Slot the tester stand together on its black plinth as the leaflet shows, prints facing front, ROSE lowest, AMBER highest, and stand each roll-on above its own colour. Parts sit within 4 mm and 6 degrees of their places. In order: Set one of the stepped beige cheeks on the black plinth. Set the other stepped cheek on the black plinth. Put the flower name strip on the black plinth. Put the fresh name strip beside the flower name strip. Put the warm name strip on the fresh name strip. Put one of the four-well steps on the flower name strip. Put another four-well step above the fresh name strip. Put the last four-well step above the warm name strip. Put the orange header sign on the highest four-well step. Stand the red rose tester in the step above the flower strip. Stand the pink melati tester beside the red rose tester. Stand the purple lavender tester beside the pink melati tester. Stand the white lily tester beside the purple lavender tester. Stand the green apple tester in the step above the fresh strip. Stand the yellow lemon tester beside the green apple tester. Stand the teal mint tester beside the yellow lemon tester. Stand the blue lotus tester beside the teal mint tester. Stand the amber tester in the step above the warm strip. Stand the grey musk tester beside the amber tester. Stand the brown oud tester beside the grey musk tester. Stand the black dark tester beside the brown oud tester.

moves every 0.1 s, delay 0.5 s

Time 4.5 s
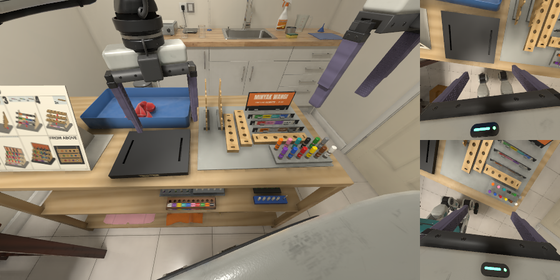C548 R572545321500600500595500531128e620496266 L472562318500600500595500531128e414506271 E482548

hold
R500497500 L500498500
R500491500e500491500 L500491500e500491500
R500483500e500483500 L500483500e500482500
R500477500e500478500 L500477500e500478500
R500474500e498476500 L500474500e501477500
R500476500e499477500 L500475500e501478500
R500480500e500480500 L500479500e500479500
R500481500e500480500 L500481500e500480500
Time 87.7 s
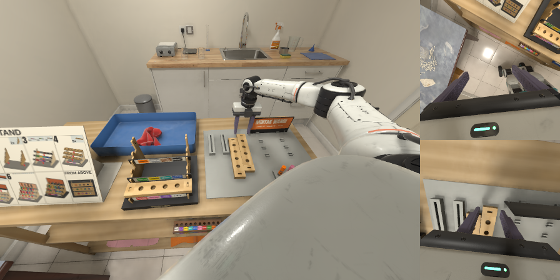C545 R542631394500600500600500502060e581548332 L386563241500600500580500561128e380523171 E463545

R501510500
R500514500
R500515500
R500510500
R500505500
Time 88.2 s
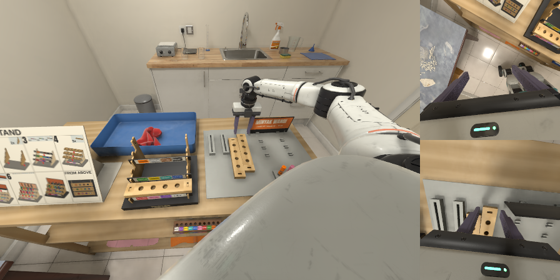C545 R542632394500600500600500502060e581548332 L386563241500600500580500561128e380523171 E463545

R500502500
R500501500
R500500500500500500460
R500500500500500500460
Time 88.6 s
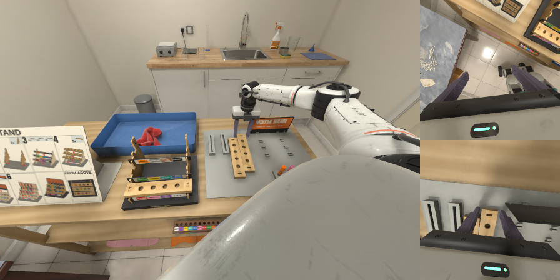C545 R542638394500600500600500502060e580550332 L386563241500600500580500561128e380523171 E463545

R500500500500500500460
hold
R500500500500500500460
R500500500500500500490
R501500500500500500490
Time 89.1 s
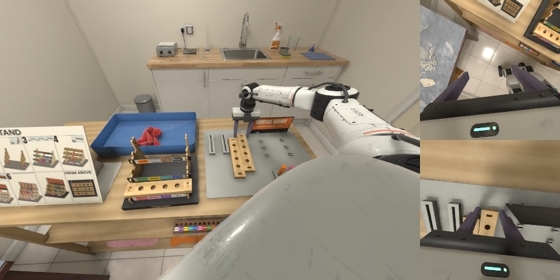C545 R542638394500600500600500502060e580550332 L386563241500600500580500561128e380523171 E463545

R506500500500500500490
R511500500
R513500500
R512500500
R508500500
R503500500500500500511
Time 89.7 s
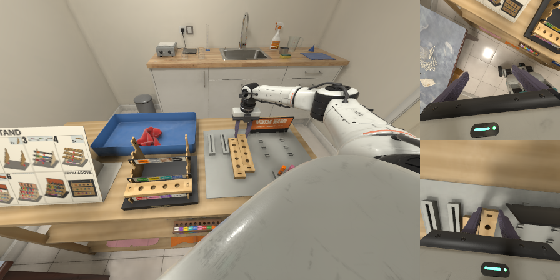C545 R543638394500600500600500502047e580550332 L386563241500600500580500561128e380523171 E463545

hold
hold
hold
R500499500
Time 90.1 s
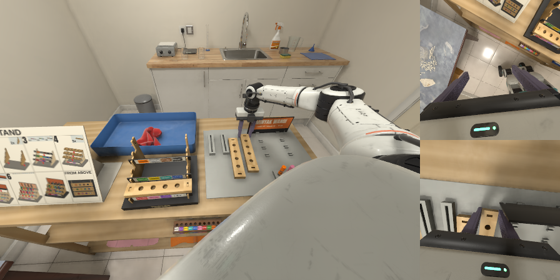C545 R548638394500600500600500502047e583550331 L386563241500600500580500561128e380523171 E463545

R500492500
R500485498
R500484491
R501488481
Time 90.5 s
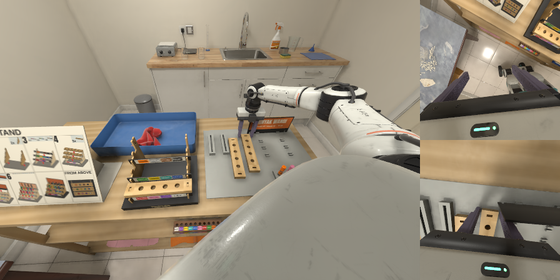C545 R548638394500600500600500502058e583550331 L386563241500600500580500561128e380523171 E463545

R501494468
R500498459
R500500457
R501501460
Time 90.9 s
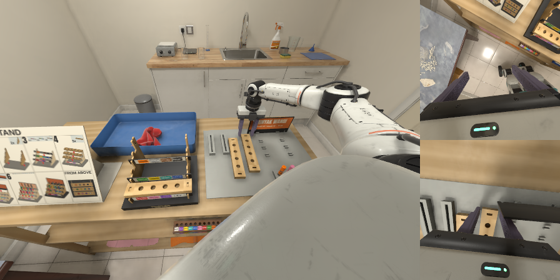C545 R548634393500600500600500502058e586548330 L386563241500600500580500561128e380523171 E463545

R501501468
R500501478
R500501489
R500500496
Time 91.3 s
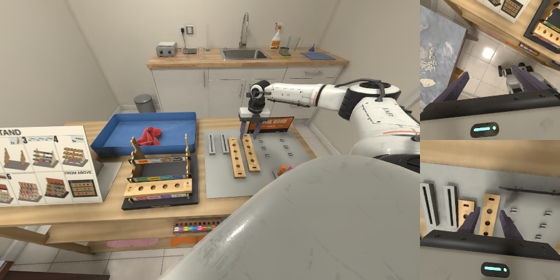C545 R548631379500600501600500502058e597544323 L386563241500600500580500561128e380523171 E463545

R500500499
hold
hold
hold
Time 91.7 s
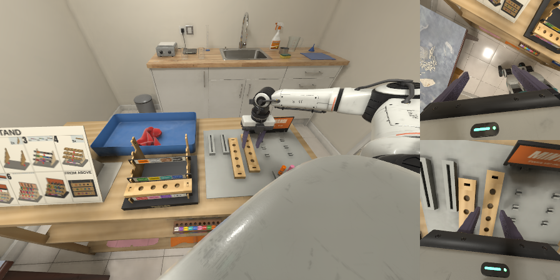C545 R549632367500600501600500502058e603542318 L386563241500600500580500561128e380523171 E463545

hold
R500507500
R500514500500501500500
R500513500
R499508500
hold
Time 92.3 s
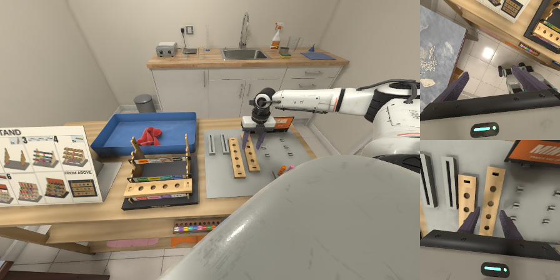C545 R549632366500600500600500502058e603542318 L386563241500600500580500561128e380523171 E463545

R500501500
R501500500500500500460
R500500500500500500460
R500500500500500500460
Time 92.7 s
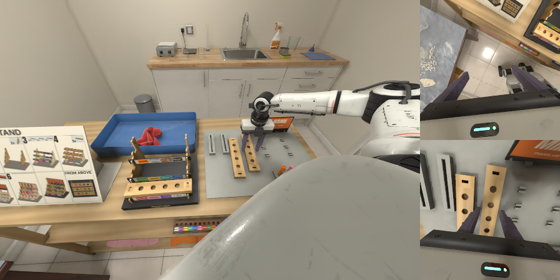C545 R549636366500600500600500501058e602544319 L386563241500600500580500561128e380523171 E463545

hold
hold
R500500500500500500460
R500498500500500500490
R500490500500500500490
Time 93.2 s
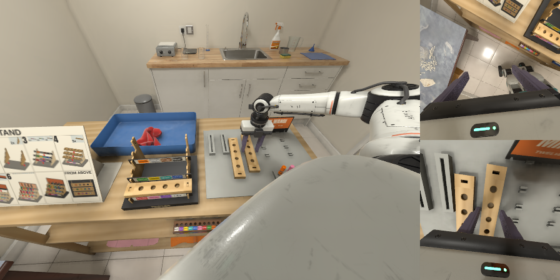C545 R549637366500600500600500501058e601544319 L386563241500600500580500561128e380523171 E463545

R499482500500500501490
R497479498500501501500
R494480495500502500500
R489483491501505500500
R483487488501509501500
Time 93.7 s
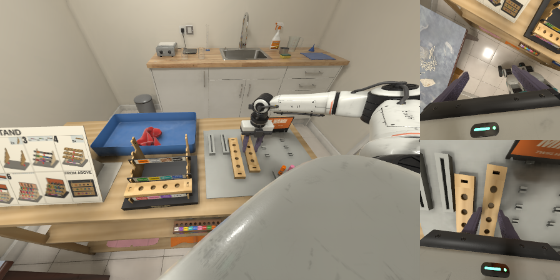C545 R549636366500600500600500501047e602543319 L386563241500600500580500561128e380523171 E463545

R476489482501512502500
R469489478502514502500
R468489478502514502500
R470488479501514503500e492498508
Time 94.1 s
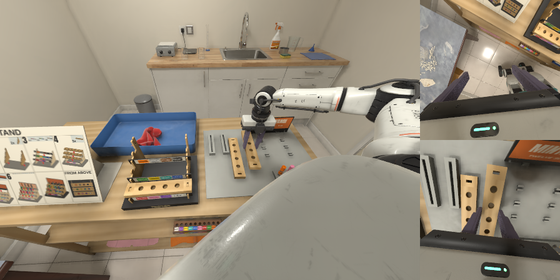C545 R547627365499600500600501499047e603542318 L386563241500600500580500561128e380523171 E463545

R474488482501512503500
R476488484501511502500
R473487482501512502500
R469484480501514502500
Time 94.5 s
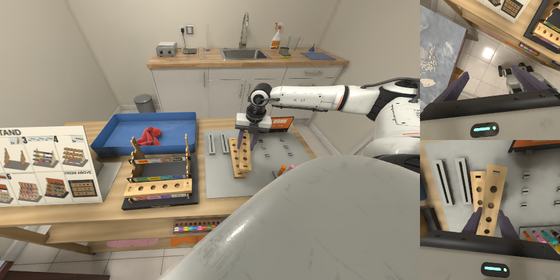C545 R536623356498600504598503480047e602542319 L386563241500600500580500561128e380523171 E463545

R470484481501514502500
R473486484502513502500
R474486485502512502500
R473486484501512502500
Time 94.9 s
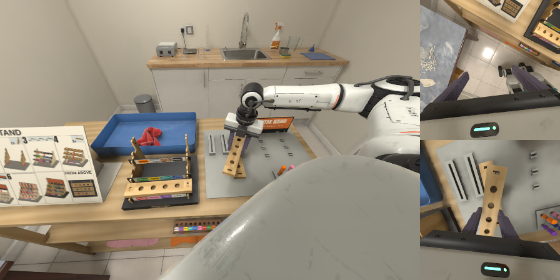C545 R524618348495600507592507462047e598542323 L386563241500600500580500561128e380523171 E463545

R471486484501512502500e471496515
R469486484501513502500e469497515
R468487484501513502500e464500514
R468490485502513502500e464499513
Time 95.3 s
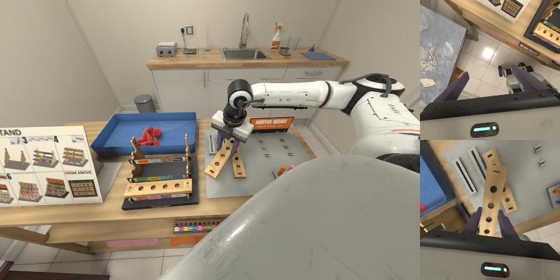C545 R511611341494599511582511444047e589543328 L386563241500600500580500561128e380523171 E463545

R470493487502513502500
R472495488501512503500
R471498489501512503500
R470500490502513502500
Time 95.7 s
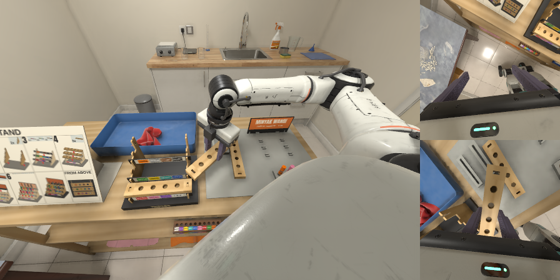C545 R498605333494599514570514430047e575542335 L386563241500600500580500561128e380523171 E463545

R474500491502511502500
R479499494501508502500
R481500496501509502500
R476500496502512502500
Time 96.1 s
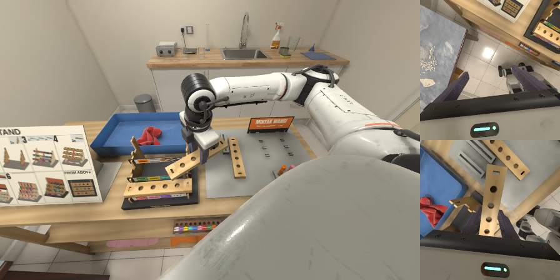C545 R485602328494598517554518418047e559541339 L386563241500600500580500561128e380523171 E463545

R466501496502514502500
R459502497502515502500
R462503499502513502500
R469503500502511503500
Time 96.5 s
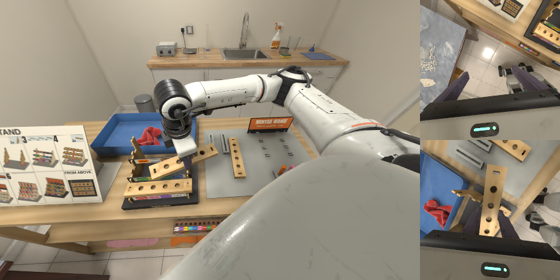C545 R475602324495598520540521411047e546542339 L386563241500600500580500561128e380523171 E463545

R479506500501508503500
R487510500501505502500
R493514500
R497516500
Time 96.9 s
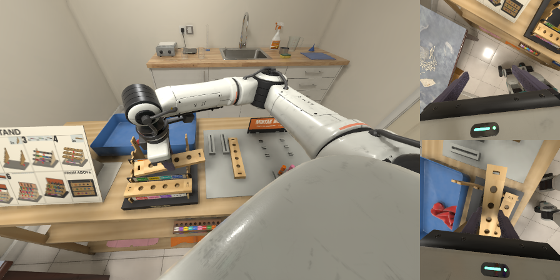C545 R460603323497597524519524405047e528543336 L386563241500600500580500561128e380523171 E463545

R498511500
hold
R500501499
hold
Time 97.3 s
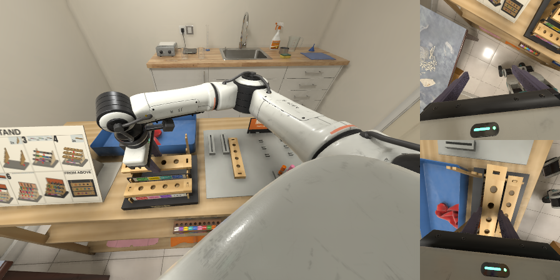C545 R451606323497597526508526404047e522545334 L386563241500600500580500561128e380523171 E463545

hold
R500499500500500499500
hold
hold
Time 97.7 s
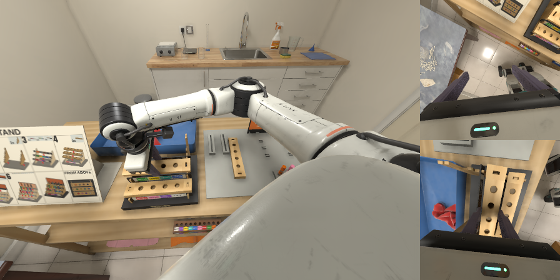C545 R450610323497597526508526404047e522547333 L386563241500600500580500561128e380523171 E463545

hold
R500501501
R500502501
R501504501
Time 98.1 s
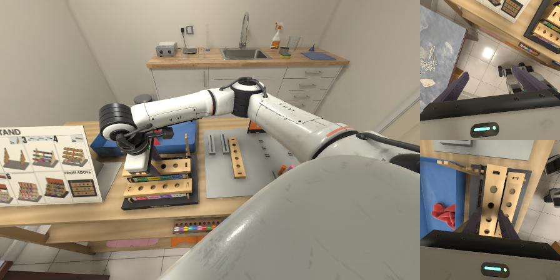C545 R450610323498597526509526404047e522547333 L386563241500600500580500561128e380523171 E463545

R500505502
R500505502500500501500
R500505501
R500505501
R500503501
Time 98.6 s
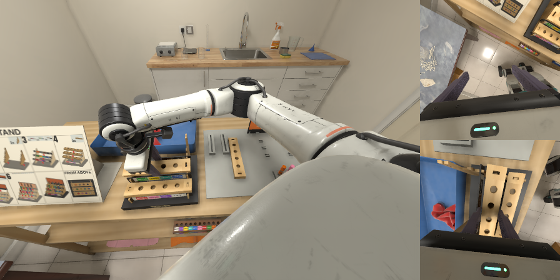C545 R450611323498597526509526404047e522547333 L386563241500600500580500561128e380523171 E463545

hold
R500500500
hold
R500500500500500500510
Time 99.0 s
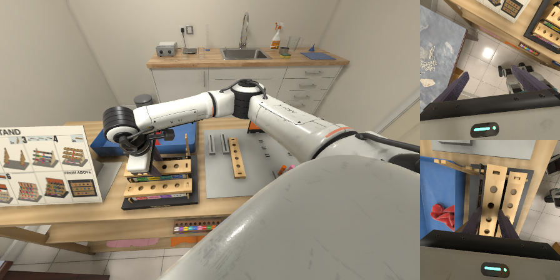C545 R450613324497597526508526404047e523548333 L386563241500600500580500561128e380523171 E463545

R500500500500500500504
hold
R500493498
R500484496
R501478497
R504477499
R507483501500497499500
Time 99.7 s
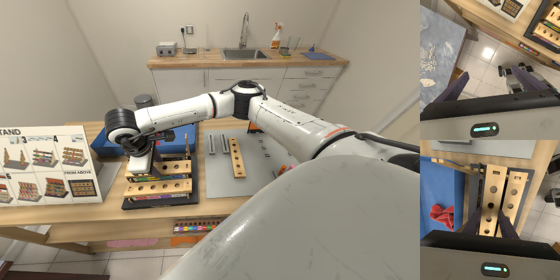C545 R451614324497597526508526404047e523548333 L386563241500600500580500561128e380523171 E463545

R510491503499494499500
R518497506499490498500
R527500509498485497504
R533500511498483497500
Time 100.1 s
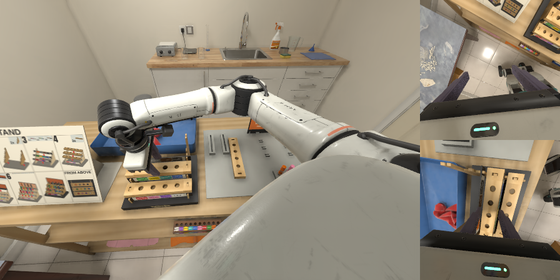C545 R451606323497597526508526404051e523545334 L386563241500600500580500561128e380523171 E463545

R535497511497482498500
R535496511497482497500
R534496512498482497500
R532497512498483497500
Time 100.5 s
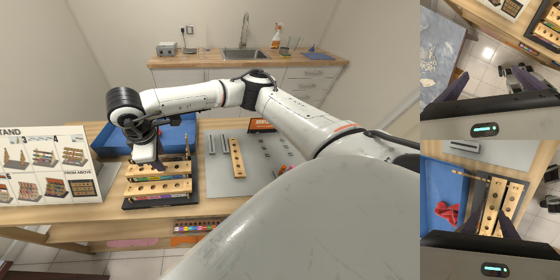C545 R459603325496597524524524406051e532543337 L386563241500600500580500561128e380523171 E463545

R531498512498484497500
R527500511498486497500
R522502509498488497500
R521505509498488498500
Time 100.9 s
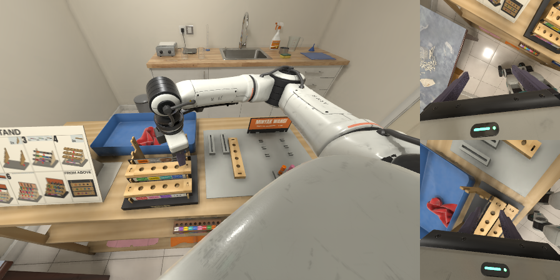C545 R474602330493598519549520415055e551542339 L386563241500600500580500561128e380523171 E463545

R523508510498488498500
R526511511498487498500
R527515512499486498500
R529518513498485497500
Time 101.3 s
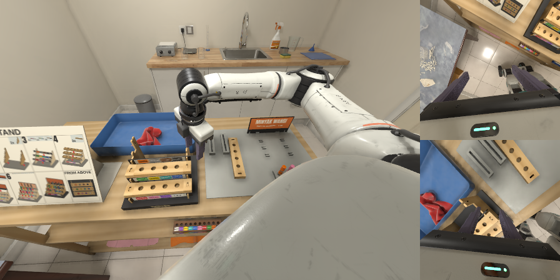C545 R486602335493599514568515428055e564542338 L386563241500600500580500561128e380523171 E463545

R531519515498484497500e526498489
R532519516498483497500
R532519516498483498500
R529518515498484498500
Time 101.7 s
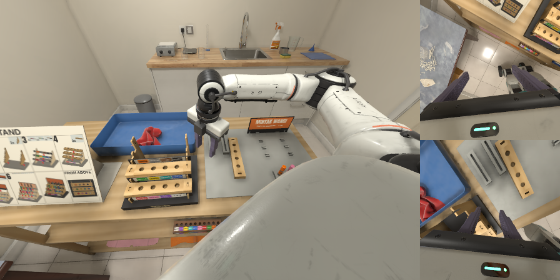C545 R497607340493599511581512443055e577543334 L386563241500600500580500561128e380523171 E463545

R524515513499486498500
R523513512499486497500
R525513514498486497500
R525512515498486498500
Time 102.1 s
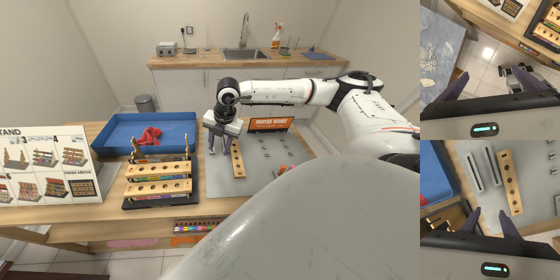C545 R511615347495600506593507464055e588543329 L386563241500600500580500561128e380523171 E463545

R523511514499487498500
R518510511499490498500
R512510507499493499500
R507513504500496499500
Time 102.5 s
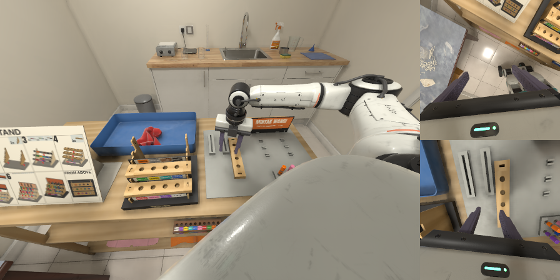C545 R522621353498600502599503485055e593543326 L386563241500600500580500561128e380523171 E463545

R505516502
R502513501
R500506500
hold
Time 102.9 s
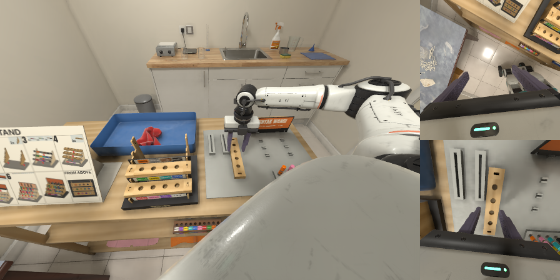C545 R530626358499600500600501501055e595543324 L386563241500600500580500561128e380523171 E463545

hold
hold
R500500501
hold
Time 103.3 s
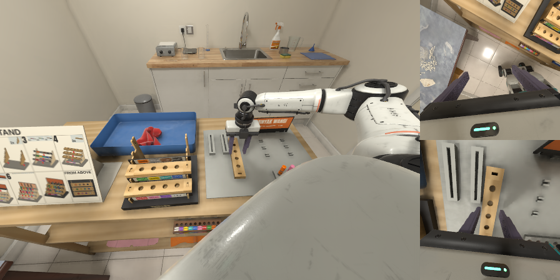C545 R531631358500600500600500503055e595545324 L386563241500600500580500561128e380523171 E463545

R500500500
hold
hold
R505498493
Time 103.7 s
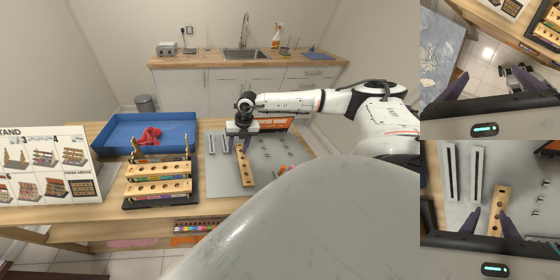C545 R531631358500600500600500502055e595545324 L386563241500600500580500561128e380523171 E463545

R510495486
R515491478500499499500
R519489473
R518493474500499499500
R514500479
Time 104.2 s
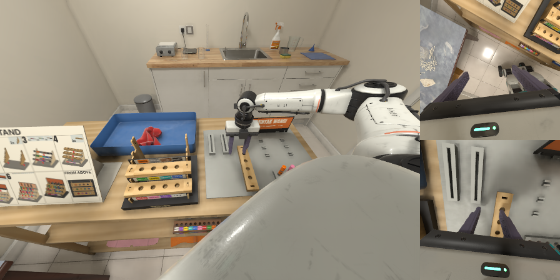C545 R532631357500600500600500502055e596544324 L386563241500600500580500561128e380523171 E463545

R508509488
R503514495
R501510499
hold
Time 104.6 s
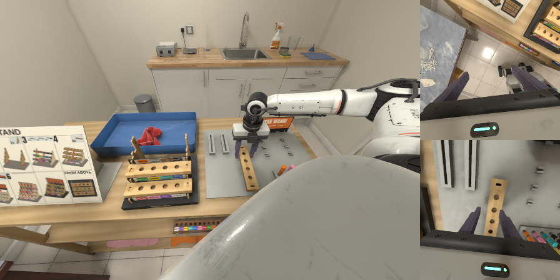C545 R539627347501600501600499504055e605541317 L386563241500600500580500561128e380523171 E463545

R500501500
hold
R500500500
hold
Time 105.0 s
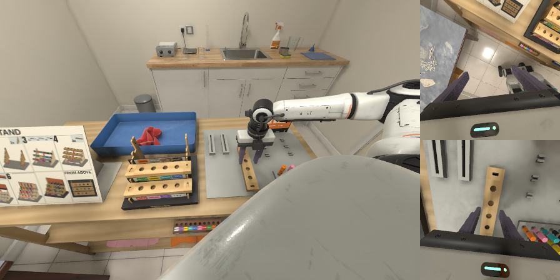C545 R541631343502600500600498504055e606541315 L386563241500600500580500561128e380523171 E463545

hold
R500507500
R500514500500500501500
R500513500
R500508500499500501500
hold
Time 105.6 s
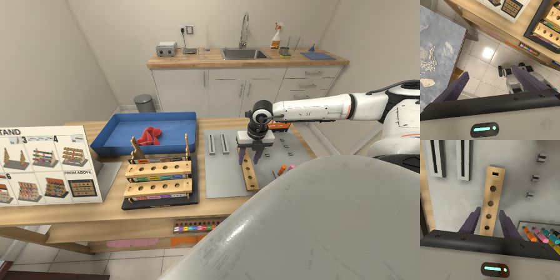C545 R541631343502600500600498504055e606541315 L386563241500600500580500561128e380523171 E463545

R500501500
hold
R500500500501500500460
R500500500501500500460
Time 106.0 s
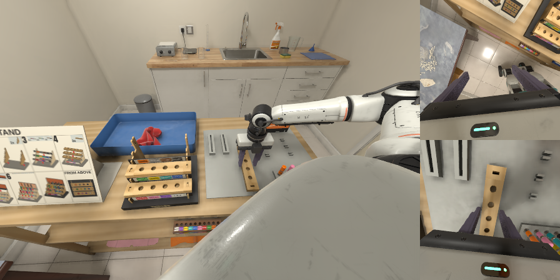C545 R541636343501600500600499504055e605542316 L386563241500600500580500561128e380523171 E463545

R500500500500500500460
hold
R500500500500500500490
R500500500500500500490
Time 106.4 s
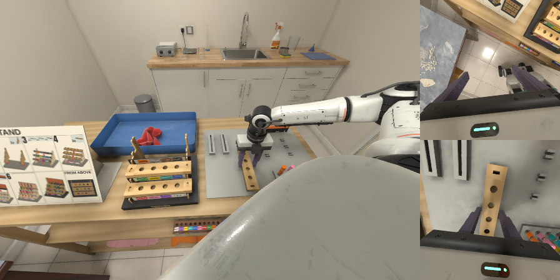C545 R541637344500600500600500504055e605542316 L386563241500600500580500561128e380523171 E463545

R500495500500500500490
R500485500
R498479499500501500500
R494480498499502500500
R488483497499505500500
R481485496500508500500
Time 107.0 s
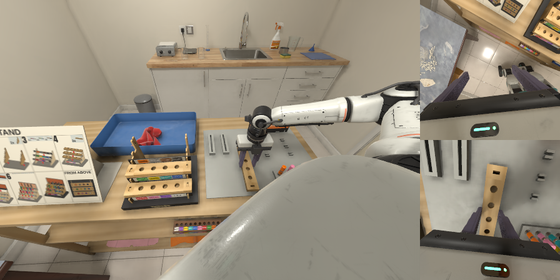C545 R541636343500600500600500504047e606542316 L386563241500600500580500561128e380523171 E463545

R474484494500512500500
R467482491500515500500e479502519
R465482491500516500500
R469483492500514500500
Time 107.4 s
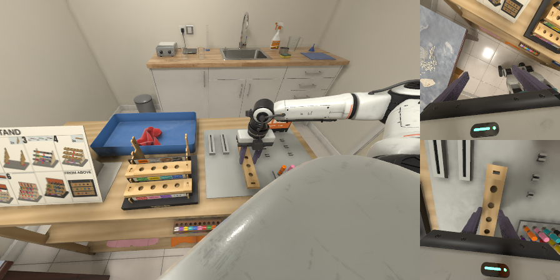C545 R539628343500600500600500501047e606541316 L386563241500600500580500561128e380523171 E463545

R472484493500513500500
R474484494500513500500
R475484494500512501500
R475484494500510501500
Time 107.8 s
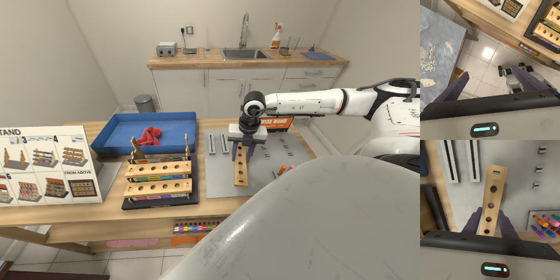C545 R527621340500600500598500482047e597542323 L386563241500600500580500561128e380523171 E463545

R474484494500510500500
R471482495500512500500
R472483495500513500500
R477487495500512501500e478495508
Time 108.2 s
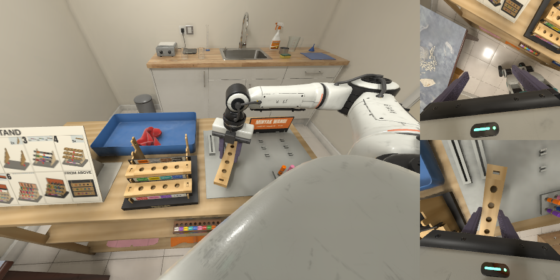C545 R515614337501600500593500462047e588543329 L386563241500600500580500561128e380523171 E463545

R478489496500511501500e479494507
R474488495500512501500
R471488496500513500500
R471488496500513500500
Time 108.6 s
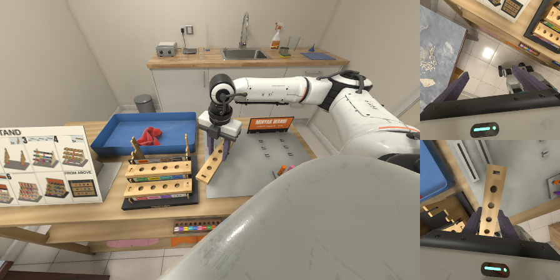C545 R503607334501600500585499447047e576542334 L386563241500600500580500561128e380523171 E463545

R471491496500514500500
R468494497500515501500
R469496498500514501500
R473497499501512500500
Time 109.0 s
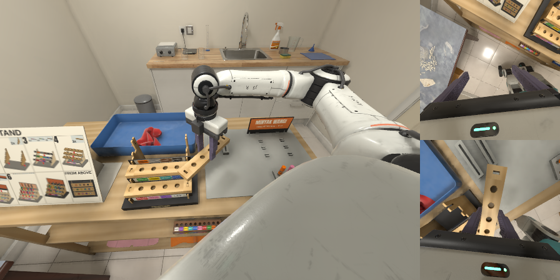C545 R492602332500600500573500432047e565540338 L386563241500600500580500561128e380523171 E463545

R475498501501511500500
R473499503500513501500
R469498507500516501500
R465497511500518501500
